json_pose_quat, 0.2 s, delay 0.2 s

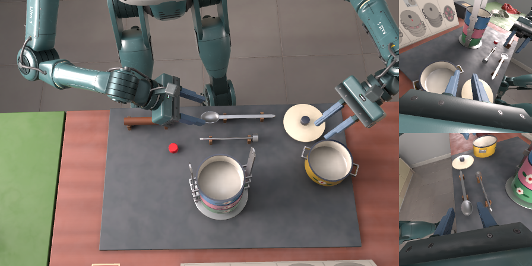R 401 35 67, 11 77 -63, 99 -15 -1, 52. L 509 312 100, 30 -77 -56, -93 -36 0, 28. Base. Camera 841 1 1004, -38 3 -93, 15 99 -3
{"right": {"position": [0.401, 0.035, 0.067], "rotation": [0.283, -0.685, -0.589, -0.322], "gripper": 0.052}, "left": {"position": [0.509, 0.312, 0.100], "rotation": [0.267, 0.729, -0.498, 0.386], "gripper": 0.028}, "base": [0.000, 0.000, 0.000]}

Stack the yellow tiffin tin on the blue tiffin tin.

{"left": {"position": [0.513, 0.341, 0.089], "rotation": [0.273, 0.719, -0.511, 0.384]}}
